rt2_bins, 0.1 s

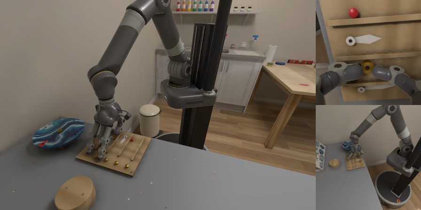R 469 303 23, 0 0 -100, 61 80 0, 14, tips 0 -21 158, 30 115 165, 0 16 160, -30 112 167. Base. Camera 387 836 486, -20 -84 -50, -98 22 1

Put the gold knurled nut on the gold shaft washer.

0 136 126 138 128 128 148 255 128 128 128 128 129 127 128 128 128 128 127 128 128 128 128
